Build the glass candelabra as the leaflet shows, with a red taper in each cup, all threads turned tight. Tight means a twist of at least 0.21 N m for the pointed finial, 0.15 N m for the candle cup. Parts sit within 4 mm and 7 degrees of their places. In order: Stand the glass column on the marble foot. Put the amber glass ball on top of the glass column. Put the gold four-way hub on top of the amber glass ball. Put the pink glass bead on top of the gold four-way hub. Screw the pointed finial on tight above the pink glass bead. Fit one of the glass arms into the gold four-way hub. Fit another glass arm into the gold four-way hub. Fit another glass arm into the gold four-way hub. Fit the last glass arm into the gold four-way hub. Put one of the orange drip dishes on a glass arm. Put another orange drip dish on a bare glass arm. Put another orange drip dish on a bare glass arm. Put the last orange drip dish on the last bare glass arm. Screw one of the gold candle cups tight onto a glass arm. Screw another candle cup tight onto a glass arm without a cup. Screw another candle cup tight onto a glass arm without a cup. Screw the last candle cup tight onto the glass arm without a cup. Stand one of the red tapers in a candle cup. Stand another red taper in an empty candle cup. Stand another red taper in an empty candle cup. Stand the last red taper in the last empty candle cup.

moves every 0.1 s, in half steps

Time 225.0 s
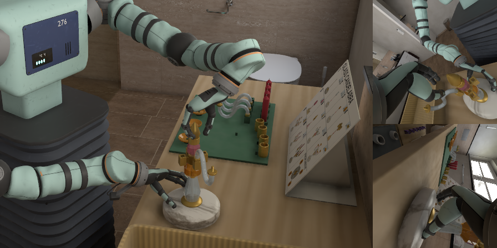C529 R499695509574558467545493589079t503495604i513587604m503585605e398651464 L510636496499600496592503539022t513478604i520443606m505443605e500612565

L515444530501476502500
L521478541501468502500i500498500
L525500545501464502500
L527508544501462502500
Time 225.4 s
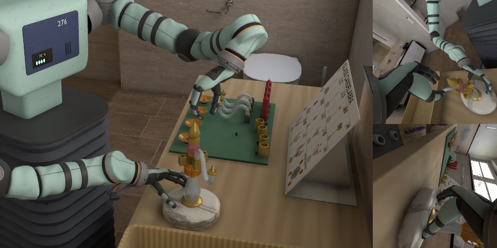C529 R499695509574558467545493589079t503495603i513587604m503585605e398651464 L514629504499600496581503559026t512480604i520441605m505442605e506614576

L526508543501462502500
L525508544501464502500
L525510544501464502500
L524510542500462500500
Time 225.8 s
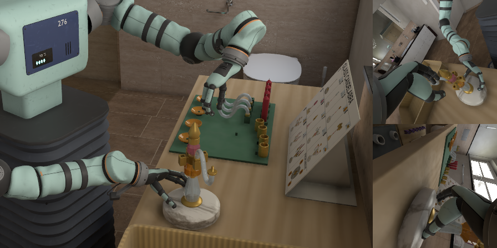C529 R499695509574558467545493589079t503495603i513587604m503585605e398651464 L520632514500600497560503580026t512480604i520441605m505441605e508621590

L524508542500462500500
L525508544501464502500
L526508543501464502500
L526510543501464502500
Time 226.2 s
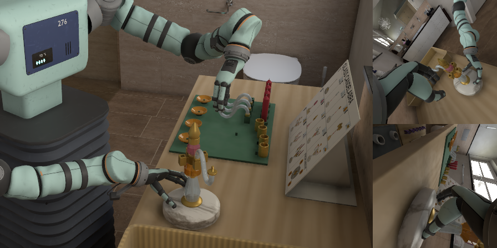C529 R499695509574558467545493589079t503494603i513587604m503585605e398651464 L526634523500600497535503594026t512480604i520441605m505441605e509626602

L525508544502464499500
L522508543502462499500
L522508543501462502500
L523506545501464502500e491514543
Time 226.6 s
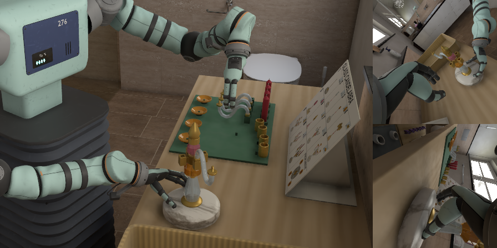C529 R499695509574558467545493589079t503494603i513587604m503585605e398651464 L531636533501600497506503600026t512480604i520441605m505441605e508628614

L523506545500464500500
L524506546500464500500
L522504547500464500500
L520504548501462502500
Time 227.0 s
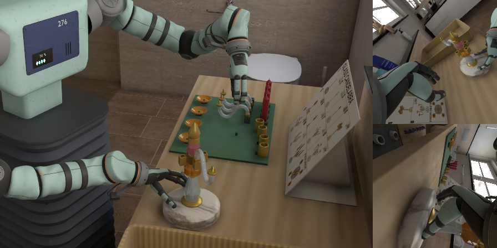C529 R499695509574558467545493589079t503494603i513587604m503585605e398651464 L536638543501600497478503598026t512480604i520441605m505441605e505630624

L520504548501462502500
L521504550500464500500e486504539
L519504551502464499500e483504538
L517504552503462501500
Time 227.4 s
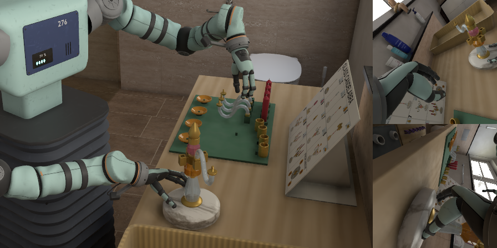C529 R499695509574558467545493589079t503494603i513587604m503585605e398651463 L541639555501600498452503587026t512480604i520441605m505441605e502631634

L518502553501462502500
L518502553500464500500
L517502552500464500500
L517502552500462500500e486496530
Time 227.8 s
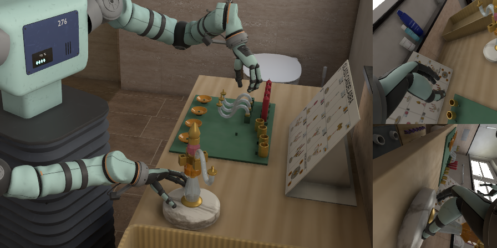C529 R499695509574558467545493589079t503494603i513587604m503585605e398651464 L545640567501600498429502570026t512480604i520441605m505441605e499629643

L518502553500462500500e485496528
L518502553501464502500e487492527
L517502552501464502500
L517502552502462499500
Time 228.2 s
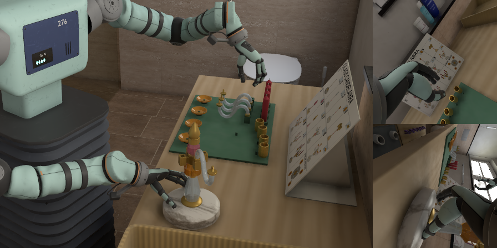C529 R499695509574558467545493589079t503494603i513587604m503585605e398651464 L549641579501600498412502547026t512480604i520441605m505441605e495627649

L517502552502462499500
L516504553500464500500
L513506552500462500500
L513508552500462500500e489496514
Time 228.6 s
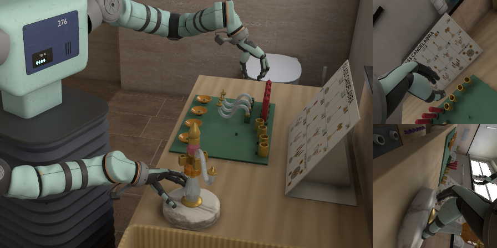C529 R499695509574558467545493589079t503494603i513587604m503585605e398651464 L553642591501600498402502520026t512480604i520441605m505441605e492625655

L512508550501464502500e489500514
L512510550501464502500
L510512551502462499500
L508514550502462499500
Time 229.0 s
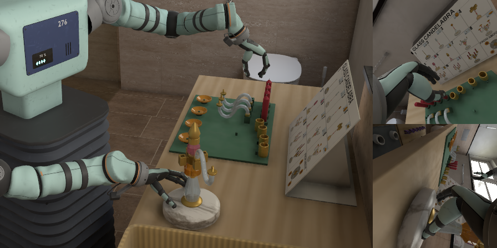C529 R499695509574558467545493589079t503494603i513587604m503585605e398651463 L556645602501600498400501491026t512480604i520441605m505441605e490625658

L507516548500462500500
L505516549500462500500
L505518549500464500500
L504518547500464500500
